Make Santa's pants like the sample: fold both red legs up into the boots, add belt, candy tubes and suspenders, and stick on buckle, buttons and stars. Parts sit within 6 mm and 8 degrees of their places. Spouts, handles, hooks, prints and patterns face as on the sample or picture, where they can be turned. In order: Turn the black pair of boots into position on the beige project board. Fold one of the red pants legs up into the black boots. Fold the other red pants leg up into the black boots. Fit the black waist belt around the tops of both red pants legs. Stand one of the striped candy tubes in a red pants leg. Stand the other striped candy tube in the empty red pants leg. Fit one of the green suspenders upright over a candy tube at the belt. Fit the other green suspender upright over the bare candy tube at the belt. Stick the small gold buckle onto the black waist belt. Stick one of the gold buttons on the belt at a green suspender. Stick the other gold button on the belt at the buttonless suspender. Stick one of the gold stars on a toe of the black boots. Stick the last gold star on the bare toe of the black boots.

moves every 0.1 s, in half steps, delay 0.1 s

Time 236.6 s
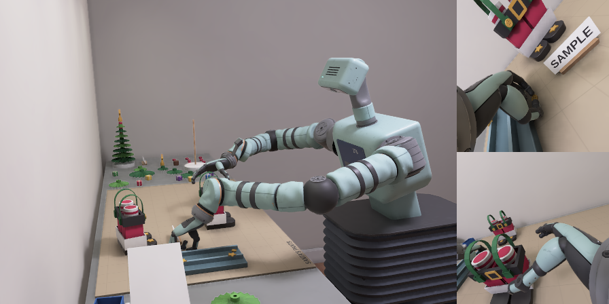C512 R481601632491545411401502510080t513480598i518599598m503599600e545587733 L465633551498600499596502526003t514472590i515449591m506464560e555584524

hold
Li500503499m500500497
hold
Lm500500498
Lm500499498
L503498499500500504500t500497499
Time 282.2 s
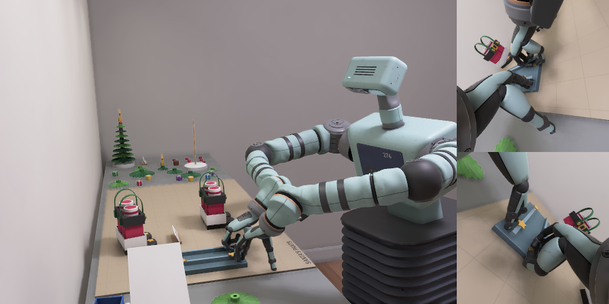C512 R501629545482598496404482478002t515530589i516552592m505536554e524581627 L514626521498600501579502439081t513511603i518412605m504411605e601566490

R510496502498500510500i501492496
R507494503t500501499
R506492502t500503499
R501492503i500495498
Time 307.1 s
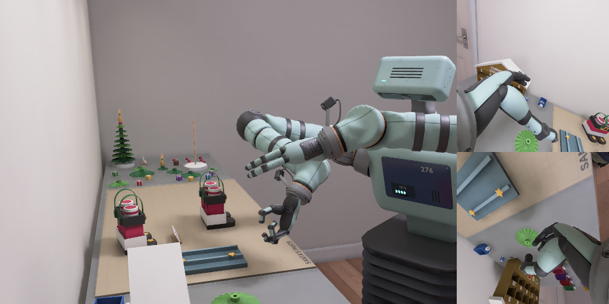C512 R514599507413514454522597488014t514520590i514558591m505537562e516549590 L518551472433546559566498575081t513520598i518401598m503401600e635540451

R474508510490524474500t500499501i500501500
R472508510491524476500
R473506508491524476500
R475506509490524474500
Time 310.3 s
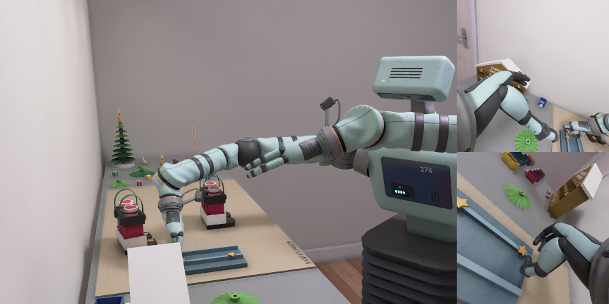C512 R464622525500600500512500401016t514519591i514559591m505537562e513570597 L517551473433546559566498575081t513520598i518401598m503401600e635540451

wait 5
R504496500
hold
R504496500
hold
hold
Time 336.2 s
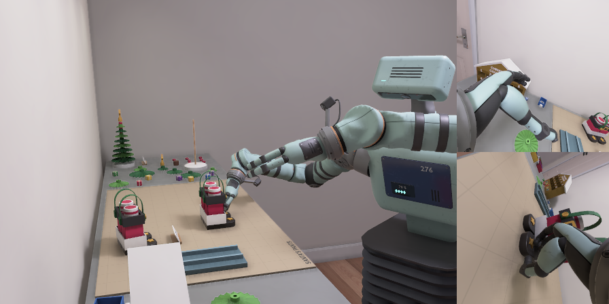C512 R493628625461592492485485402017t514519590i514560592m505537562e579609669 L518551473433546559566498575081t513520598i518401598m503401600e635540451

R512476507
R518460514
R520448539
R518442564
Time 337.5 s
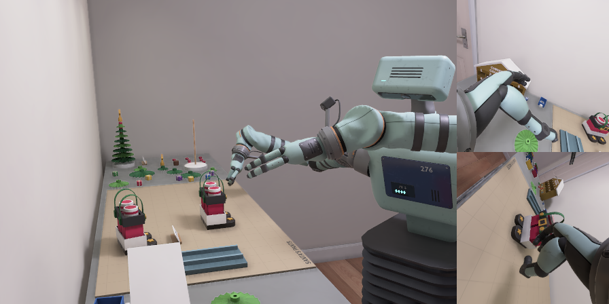C512 R498610644461592492485485402017t514519590i514560592m505537562e584596676 L518551473433546559566498575081t513520598i518401598m503401600e635540451

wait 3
Rt500500501i500501501
Rt501495507i500507508m499501510
Rt500485513i501518513m498511528
Rt501476512i503523511m498537540
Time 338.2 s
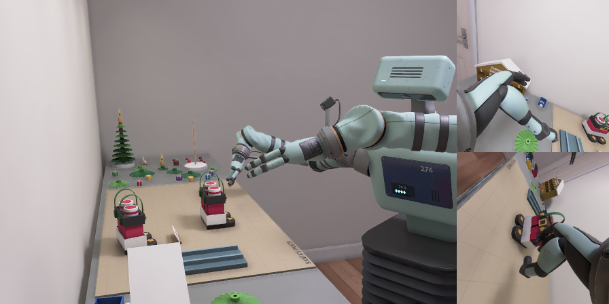C512 R498611644461592492485485402021t514516594i514564597m505536568e584597676 L518551473433546559566498575081t513520598i518401598m503401600e635540451

Rt501475506i504519505m499549532
Rt499484501m500538516
Ri502505499m500521502
Rt498498499m500510499
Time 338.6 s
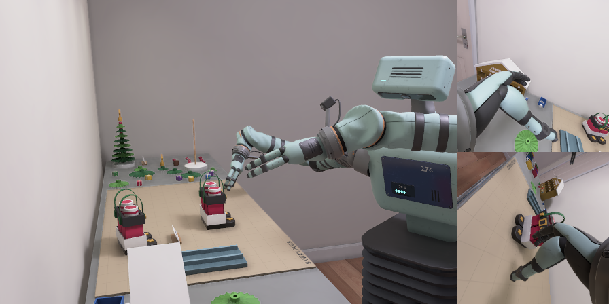C512 R498611644461592492485485402080t514491604i517587605m504582606e584597676 L518551473433546559566498575081t513520598i518401598m503401600e635540451

hold
R515490491499508497500t499502500i500499500m500501500e511504500
R537478475497524492500e531496505
R552468461496532489500
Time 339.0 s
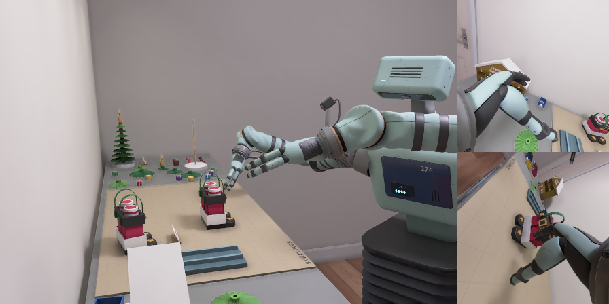C512 R500610643462592493480484403080t513491603i518588605m503588605e588596677 L517552473433546559566498575081t513520598i518401598m503401600e635540451

R557466459495534487500
R552468461495534487500
R541468465495534487500
R531468470495534487500
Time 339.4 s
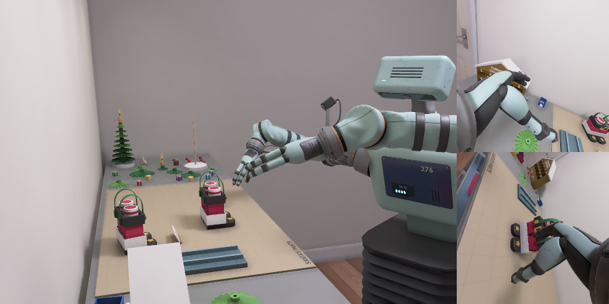C512 R511603634470595500454485413080t513492604i518587605m503587605e598588679 L518551473433546559566498575081t513520598i518401598m503401600e635540451

R522468475492536488500e506458507
R509468480492534488500e487476505
R497468488494534489500e467486501
R482468492495536487500e455480503
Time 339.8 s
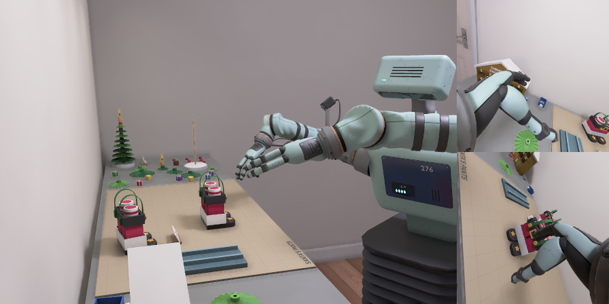C512 R515597629479598502431487429080t513492604i518587605m503587605e596582681 L518551473433546559566498575081t513520598i518401598m503401600e635540451

R470468494495536487500e446476503
R458466497494534489500e434474498
R447468501494534489500e425472492
R440470503496534489500e421470486
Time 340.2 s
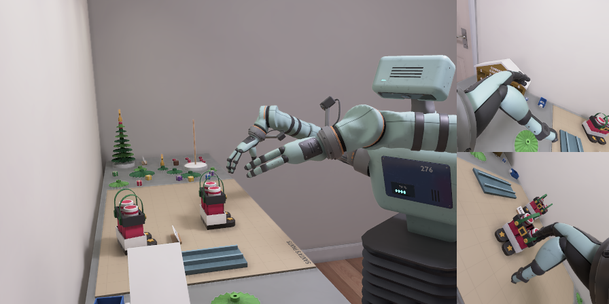C512 R505590628491600502412493453080t513492604i518587605m503587605e583576680 L518552473433546559566498575081t513520598i518401598m503401600e635540451

R438470502496534489500e423468482
R446478503497530492500e441472485
R461490505498522495500
R477506503499514497500
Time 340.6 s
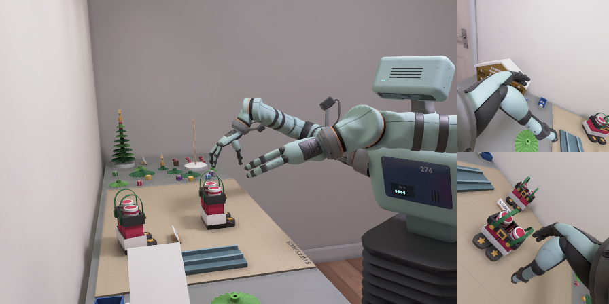C512 R494586629499600501404499472080t513492604i518587605m503587605e571570677 L517551473433546559566498575081t513520598i518401598m503401600e635540451

R491518501
R499520497500502500500
R504514495
R505506493
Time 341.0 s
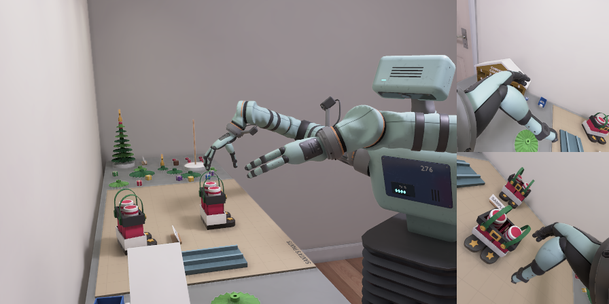C512 R492590629500600500403500476080t513492604i518587605m503587605e570570677 L518552473433546559566498575081t513520598i518401598m503401600e635540451

R506500492
R507496490
R507496490
R504496491
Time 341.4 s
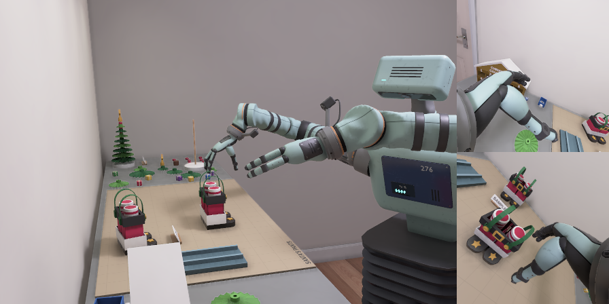C512 R492591627500600500403500476080t513492604i518587605m503587605e570570677 L518551473433546559566498575081t513520598i518401598m503401600e635540451

R503496493
R504496495
R504496500
R502490505
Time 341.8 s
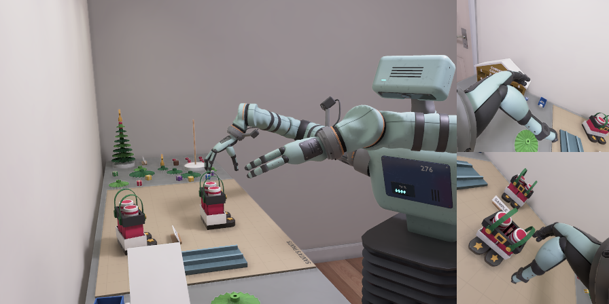C512 R492591625500600500403500476080t513492604i518587605m503587605e569570677 L518552473433546559566498575081t513520598i518401598m503401600e635540451

R501478507
R502470501
R506466492e483490493
R512472468e472498488
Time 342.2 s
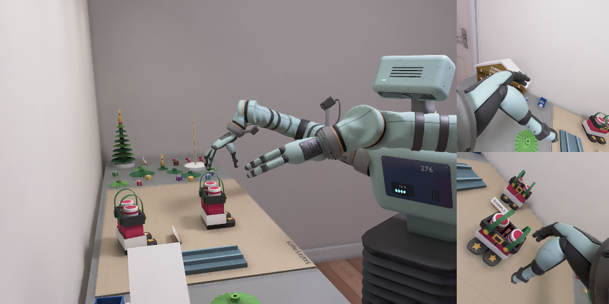C512 R492587626500600500403500476080t513492604i518587605m503587605e568568676 L518551473433546559566498575081t513520598i518401598m503401600e635540451

R518484438e465492485
R520500434
R515514454
R510520476
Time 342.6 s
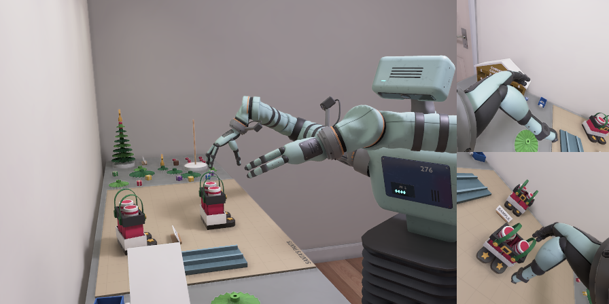C512 R495586614500600500403500476080t513492604i518587605m503587605e563566674 L518552473433546559566498575081t513520598i518401598m503401600e635540451

R507522490
R504518495
R504510495
R503502493
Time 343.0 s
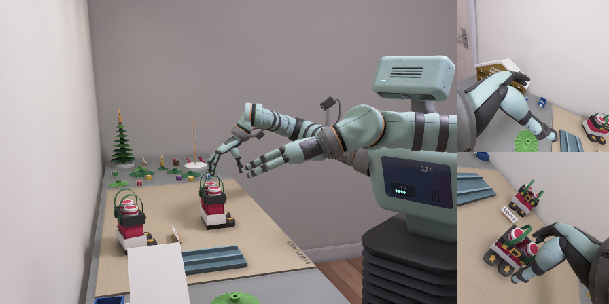C512 R496590612500600500403500476080t513492604i518587605m503587605e563567674 L518551473433546559566498575081t513520598i518401598m503401600e635540451

R504498491
R506498492
R506496492
R506496492
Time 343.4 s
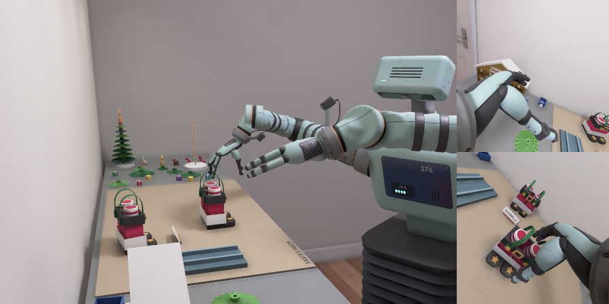C512 R496591610500600500403500476080t513492604i518587605m503587605e562567674 L518552473433546559566498575081t513520598i518401598m503401600e635540451

R505496493
R503494497
R501492503
R501486507
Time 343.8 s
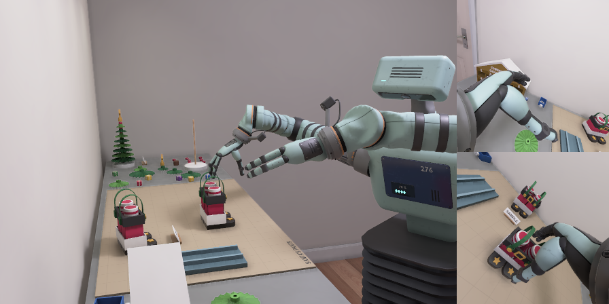C512 R496591609500600500403500476080t513492604i518587605m503587605e562566674 L518551473433546559566498575081t513520598i518401598m503401600e635540451

R501474507
R501456507
R502438505
R503444503
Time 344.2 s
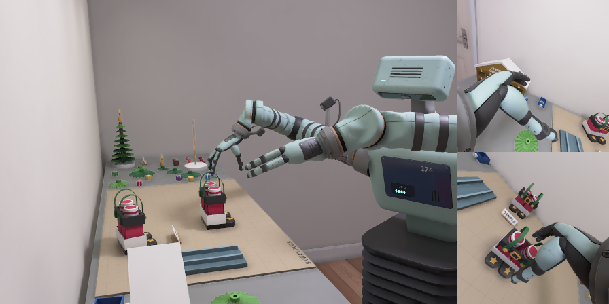C512 R496584611500600500403500476080t513492604i518587605m503587605e561564673 L518551473433546559566498575081t513520598i518401598m503401600e635540451

hold
R502492501
hold
hold
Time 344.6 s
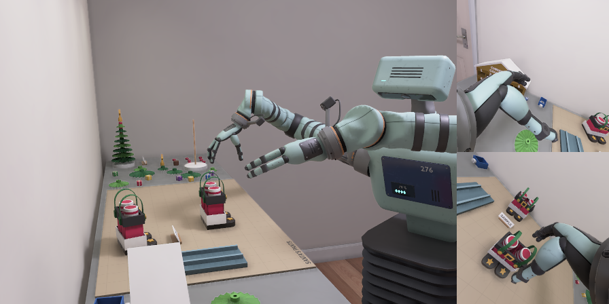C512 R496579611500600500403500476080t513492604i518587605m503587605e560563672 L518552473433546559566498575081t513520598i518401598m503401600e635540451

hold
R517490536
R531486574
R536484588
R536484588
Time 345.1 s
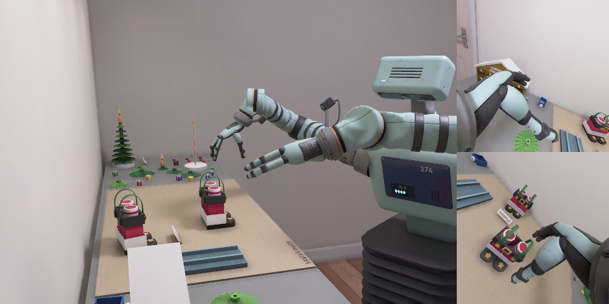C512 R500578621500600500403500476080t513492604i518587605m503587605e570568677 L518552473433546559566498575081t513520598i518401598m503401600e635540451

R536486588
R533486580
R521490548
R508494517
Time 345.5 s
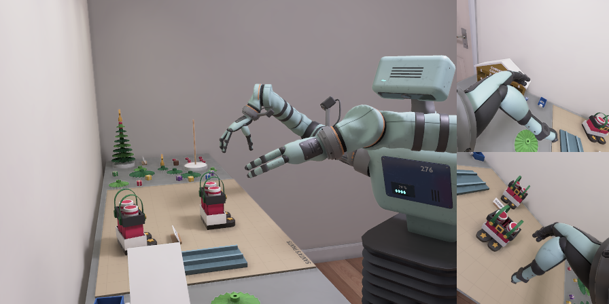C512 R507575639499600500403499476080t513492604i518587605m503587605e580572680 L518551473433546559566498575081t513520598i518401598m503401600e635540451

hold
hold
hold
hold
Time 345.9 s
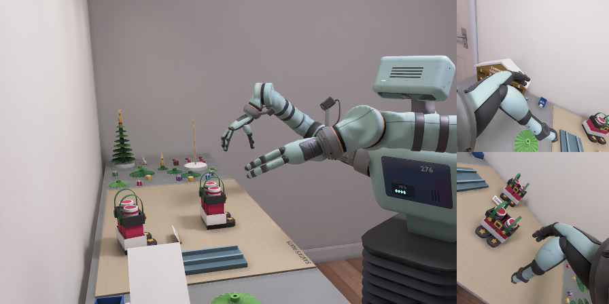C512 R507575639500600500403500476080t513492604i518587605m503587605e580572680 L517552473433546559566498575081t513520598i518401598m503401600e635540451

hold
hold
hold
hold
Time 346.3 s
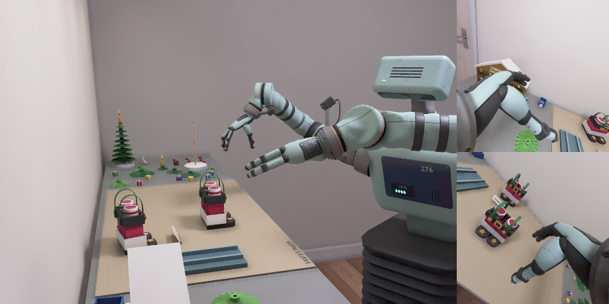C512 R507575639500600500403500476080t513492604i518587605m503587605e580572680 L518551473433546559566498575081t513520598i518401598m503401600e635540451

hold
hold
